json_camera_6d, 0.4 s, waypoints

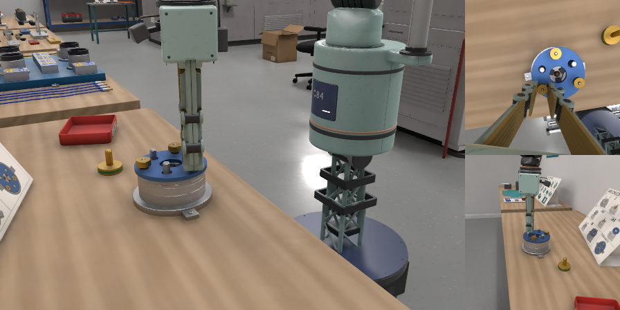R -68 -4 772, 1 93 37, -16 -37 92, 24. Camera 1231, -1 -93 -37
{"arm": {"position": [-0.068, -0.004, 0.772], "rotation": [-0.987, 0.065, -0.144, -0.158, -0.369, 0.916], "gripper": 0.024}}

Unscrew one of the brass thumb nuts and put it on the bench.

{"arm": {"position": [-0.068, -0.004, 0.772], "rotation": [-0.685, 0.275, -0.675, -0.729, -0.253, 0.636], "gripper": 0.015}}
